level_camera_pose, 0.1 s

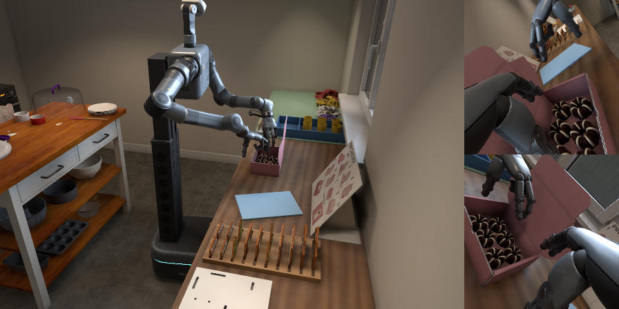R 129 737 1552, 14 99 3, 93 -14 34, 96, tips 17 -13 122, 29 106 123, 6 107 125, -13 40 67. L 211 764 1737, 4 97 -26, -18 26 95, 96, tips 17 13 122, 29 -105 124, 6 -107 125, -13 -40 67. Base. Camera 891, 1 44 90, 100 -2 0
R532684638514599503593486534096t500500500i500500500m500500500r500500500 L553691684504597474482526595096t500500500i500500500m500500500r500500500 B500500500

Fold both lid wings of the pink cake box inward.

R534684636521598504593479531096i500499500 L553689691509595470474531591096t499500500m500499500
